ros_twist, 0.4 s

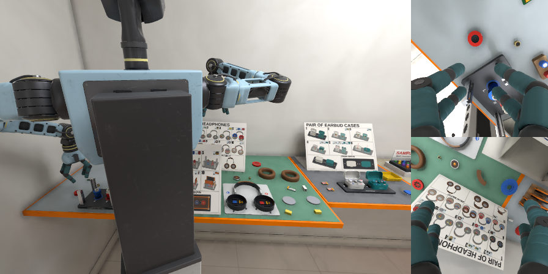R 332 -360 380, 0 0 -100, 0 100 0, 112, tips 19 -66 131, 19 66 131, -19 66 131, -19 -66 131. L 401 296 114, -1 0 -100, 49 -87 0, 37, tips 19 27 131, 19 -27 131, -19 -26 131, -19 26 131. Base. Camera -522 27 590, 87 -35 -35, -37 -93 0

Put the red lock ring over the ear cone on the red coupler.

right_twist: {linear: {x: 0.000, y: 0.000, z: 0.000}, angular: {x: 0.00, y: 0.00, z: 0.00}}
right_gripper: {position: 0.112}
right_thumb: {thumb_x: 0.000, thumb_y: 0.000, thumb_z: 0.000}
right_index: {index_x: 0.000, index_y: 0.000, index_z: 0.000}
right_middle: {middle_x: 0.000, middle_y: 0.000, middle_z: 0.000}
right_ring: {ring_x: 0.000, ring_y: 0.000, ring_z: 0.000}
left_twist: {linear: {x: 0.039, y: 0.035, z: -0.021}, angular: {x: -0.01, y: 0.01, z: 1.52}}
left_gripper: {position: 0.037}
left_thumb: {thumb_x: 0.000, thumb_y: 0.000, thumb_z: 0.000}
left_index: {index_x: 0.000, index_y: 0.000, index_z: 0.000}
left_middle: {middle_x: 0.000, middle_y: 0.000, middle_z: 0.000}
left_ring: {ring_x: 0.000, ring_y: 0.000, ring_z: 0.000}
cmd_vel: {linear: {x: 0.000, y: 0.000}, angular: {z: 0.000}}
